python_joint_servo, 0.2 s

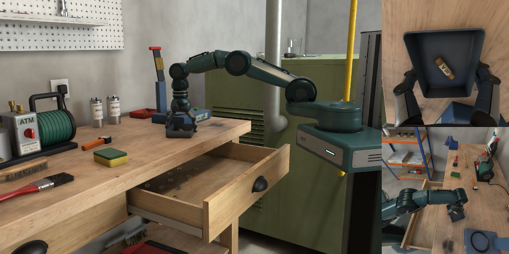R joints 61 -32 57 48 0 75 -9, 517 -337 903, 0 0 -100, 94 -34 0, 95, tips 0 -55 123, 10 55 124, -10 55 124. Torso joints 640. Camera 700 931 1203, -17 -96 -22, -98 18 -2
arm.servo_j([1.059, -0.554, 0.991, 0.846, 0.000, 1.308, -0.155])
arm.gripper.move(0.095)
arm.move_thumb(0.000, -0.055, 0.123)
arm.move_index(0.010, 0.055, 0.124)
arm.move_middle(-0.010, 0.055, 0.124)
torso.move(0.640)

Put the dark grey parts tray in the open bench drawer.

arm.servo_j([1.055, -0.558, 0.957, 0.854, 0.000, 1.333, -0.147])
arm.gripper.move(0.081)
arm.move_thumb(0.000, -0.040, 0.125)
arm.move_index(0.010, 0.044, 0.126)
arm.move_middle(-0.010, 0.044, 0.126)
